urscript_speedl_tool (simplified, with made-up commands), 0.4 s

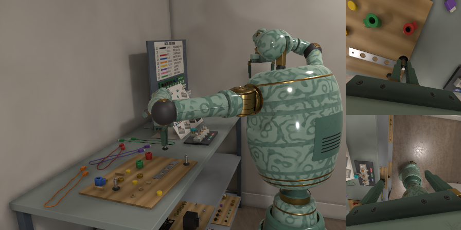R 477 205 1669, 0 100 0, 100 0 -4, 110. L -65 441 1312, 0 100 1, 35 -1 94, 13. Base. Camera 537, -1 23 97, 100 6 0

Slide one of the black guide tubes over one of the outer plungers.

right: speedl(in_tool([0.000, 0.000, 0.000, 0.00, 0.00, 0.00]), a=5)
right: rq_move(0)
left: speedl(in_tool([-0.042, 0.229, -0.018, 0.00, 0.00, 0.00]), a=5)
left: rq_move(255)
set_base([0.000, 0.000, 0.000])
